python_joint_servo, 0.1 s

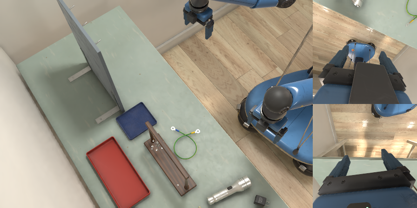R joints 39 3 112 0 -115 -39, 361 -443 180, 0 0 -100, 0 100 0, 94. L joints -26 25 82 0 -107 26, 532 -4 182, 0 0 -100, 0 -100 0, 94. Torso joints 797. Base. Camera 1028 128 1338, -25 -36 -90, -69 71 -9
right.servo_j([0.681, 0.056, 1.958, 0.000, -2.010, -0.681])
right.gripper.move(0.094)
left.servo_j([-0.453, 0.439, 1.427, 0.000, -1.865, 0.453])
left.gripper.move(0.094)
torso.move(0.797)
base.move(0.000, 0.000, 0.000)

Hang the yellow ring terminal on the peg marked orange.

right.servo_j([0.681, 0.057, 1.956, 0.000, -2.009, -0.681])
left.servo_j([-0.453, 0.439, 1.425, 0.000, -1.864, 0.453])
